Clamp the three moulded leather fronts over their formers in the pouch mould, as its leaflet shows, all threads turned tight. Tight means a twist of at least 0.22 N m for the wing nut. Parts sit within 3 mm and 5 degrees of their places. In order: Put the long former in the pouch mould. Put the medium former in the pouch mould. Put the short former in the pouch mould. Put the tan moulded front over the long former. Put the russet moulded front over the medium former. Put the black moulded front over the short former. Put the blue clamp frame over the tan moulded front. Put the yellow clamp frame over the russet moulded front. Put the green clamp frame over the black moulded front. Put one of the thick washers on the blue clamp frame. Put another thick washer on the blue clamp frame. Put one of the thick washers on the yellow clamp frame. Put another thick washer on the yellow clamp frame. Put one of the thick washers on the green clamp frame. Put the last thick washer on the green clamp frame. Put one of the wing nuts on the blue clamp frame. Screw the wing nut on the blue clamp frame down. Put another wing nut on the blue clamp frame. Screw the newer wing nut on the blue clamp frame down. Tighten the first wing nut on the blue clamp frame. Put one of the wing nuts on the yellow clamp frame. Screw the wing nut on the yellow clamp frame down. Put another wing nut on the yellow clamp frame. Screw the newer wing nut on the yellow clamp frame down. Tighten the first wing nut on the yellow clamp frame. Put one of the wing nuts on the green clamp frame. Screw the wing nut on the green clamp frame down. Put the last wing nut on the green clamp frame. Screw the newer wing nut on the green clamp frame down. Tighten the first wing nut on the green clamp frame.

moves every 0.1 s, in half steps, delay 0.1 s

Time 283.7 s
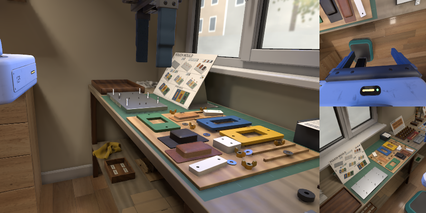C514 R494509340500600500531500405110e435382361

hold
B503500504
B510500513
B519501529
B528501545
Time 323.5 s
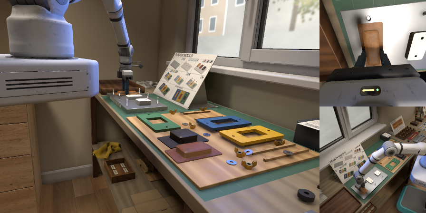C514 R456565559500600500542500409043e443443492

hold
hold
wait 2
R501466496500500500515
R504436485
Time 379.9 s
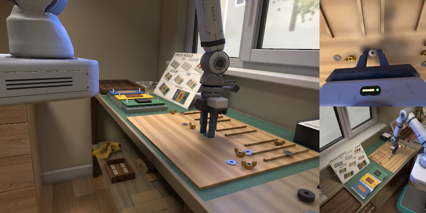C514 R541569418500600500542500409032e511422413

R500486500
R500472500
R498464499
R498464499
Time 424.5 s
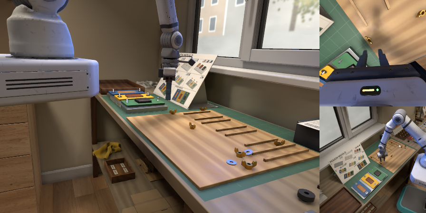C514 R512552472500600501493501400032e484408448

R539498391
R539500391
R539500391
R537500390
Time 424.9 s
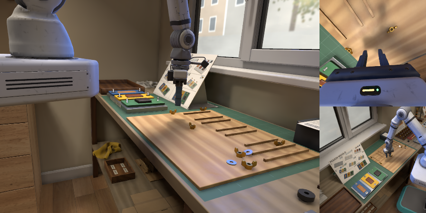C514 R520552449500600501492501400032e492406433

R537500390
R537500390498502499500
R539500391
R539500391
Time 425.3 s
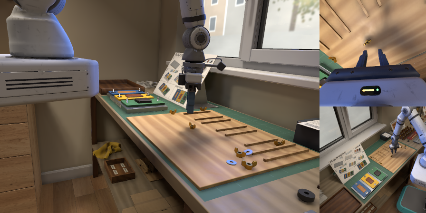C514 R528552425500600501492501400032e498405417

R539500391
R539500391
R537500390
R537500390
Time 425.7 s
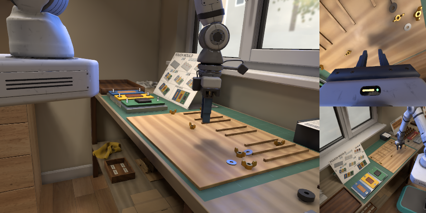C514 R536552403500600501492501400032e502407401

R538504393
R537510397
R528524418
R518532443
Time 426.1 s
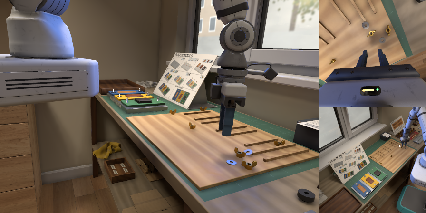C514 R543553380500600501492501400032e504410386

R510526475
R503510492
hold
hold
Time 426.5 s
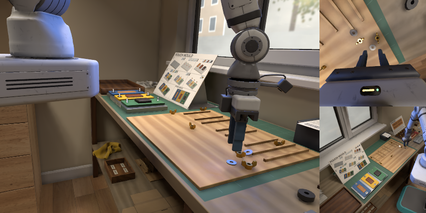C514 R546558373500600501492501400032e507415381

R500516500
R499532502
R499542502
R500538500
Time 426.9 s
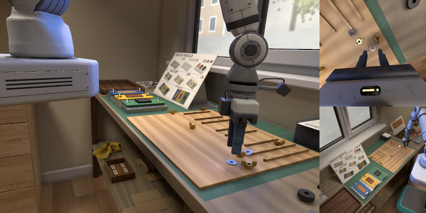C514 R545561373500600501492501400032e508418380

R499534502
R500528500
R500518500
hold
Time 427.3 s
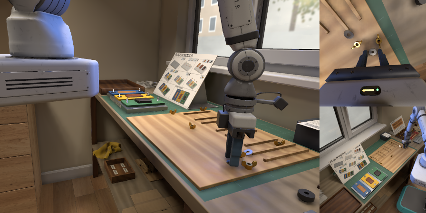C514 R545569373500600501492501400032e512423380

hold
R500502500500500500468
hold
hold
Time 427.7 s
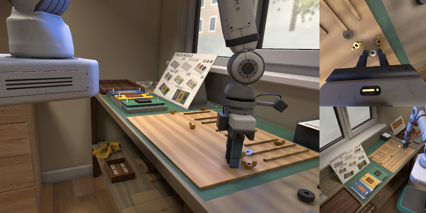C514 R546569373500600501491501400032e512424380

hold
hold
hold
hold
hold
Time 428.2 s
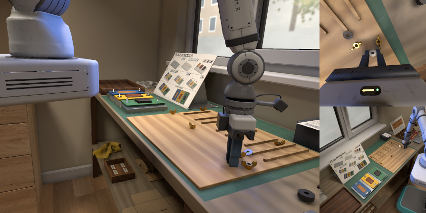C514 R546569373500600500491500400021e512424380

R499468502
R496434505
R484410523
R467414546
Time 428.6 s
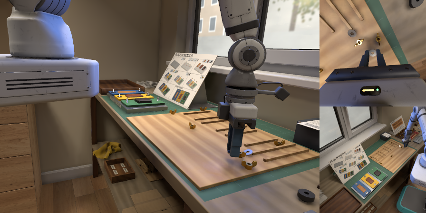C514 R545560373500600501491501400021e509418381

R455438569
R445466584
R441486593
R438496596
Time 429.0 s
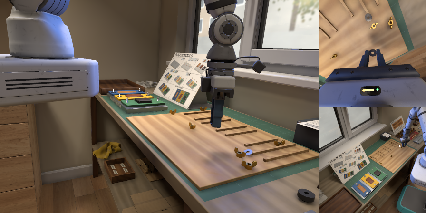C514 R537549386501600500491500400021e500405390

R435500597
R437500595
R437498595
R437500595
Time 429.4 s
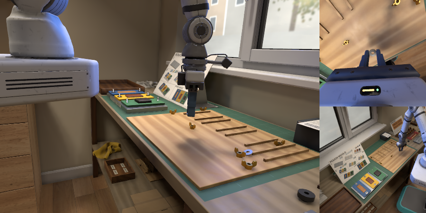C514 R522549409500600500492500400021e496401404

R437500598502498501500
R437500598
R438500596
R437500595
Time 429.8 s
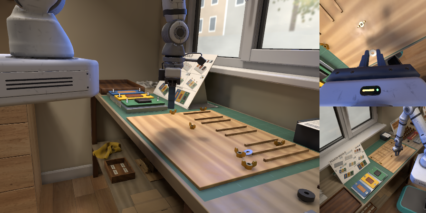C514 R509549429500600500492500400021e491399420

R438500596
R437500598
R437500598
R437498598
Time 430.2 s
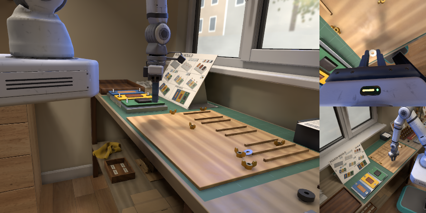C514 R496549449500600500492500400021e482399436

R437498598
R437500598
R437500598
R435500597502498501500
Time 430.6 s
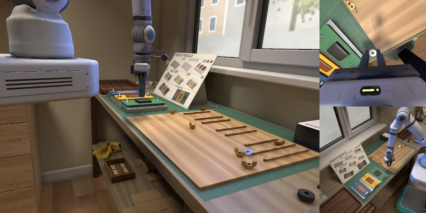C514 R484549467500600500492500400021e470399451

R437500598
R439500595
R449502579
R462504559
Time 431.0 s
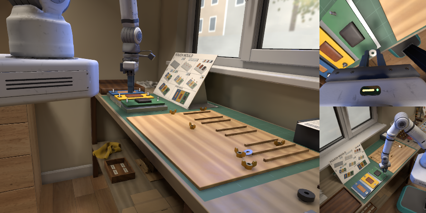C514 R470549489500600500493500400021e458401461

R480504533
hold
R500500503
hold
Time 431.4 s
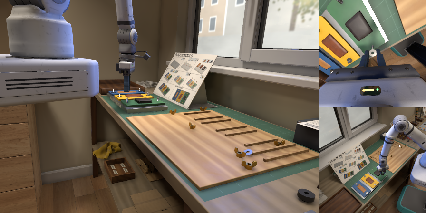C514 R466550494500600501493501400021e453403465

R500502500
R500514500
R501528498
R502536501
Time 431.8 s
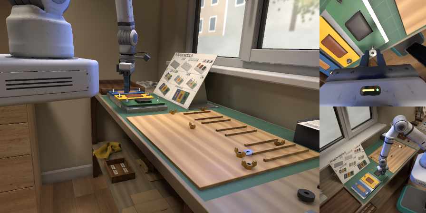C514 R466551495500600501493501400021e454404466

R502534501
R500528500
R500522500
R500518500
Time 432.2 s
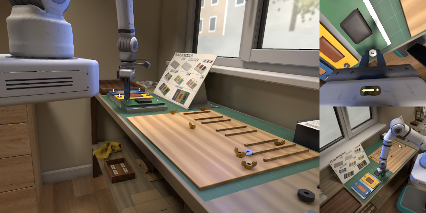C514 R467558495500600501493501400021e456410470

R500516500
R500516500
R500514500
R500510500
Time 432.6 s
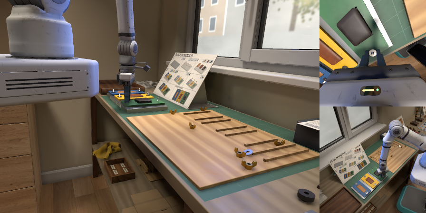C514 R467562495500600501493501400021e457413472

hold
hold
R498500499500500500511
hold
hold
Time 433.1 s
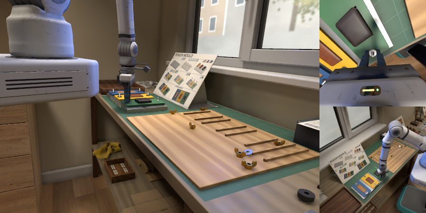C514 R467563495500600501493501400021e457414473

hold
hold
hold
R504470495500498500468
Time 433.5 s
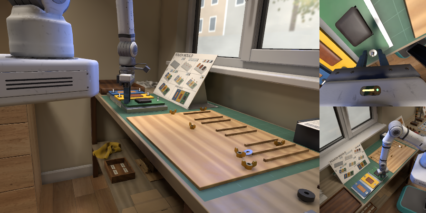C514 R466563495500600501493501400032e457414473

R513444487
R535444461500494500500
R559466434500492500500
R573484422500490500500
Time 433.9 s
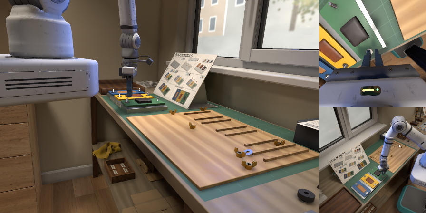C514 R471553489500600501496501400007e458406466

R574494418500490500500
R574498418498488499500
R575500416498488499500
R575500416498490499500
